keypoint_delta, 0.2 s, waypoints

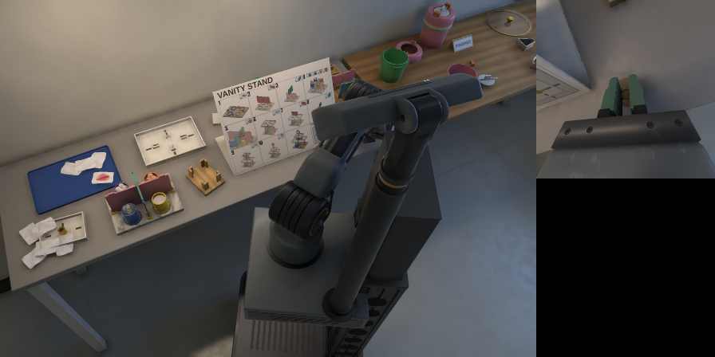R 349 1179 1073, -15 78 61, 97 0 24, 14. Base. Camera 1219, 1 81 59, 100 -1 0

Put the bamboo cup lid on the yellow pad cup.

R476449490515501502487501496 B501500500
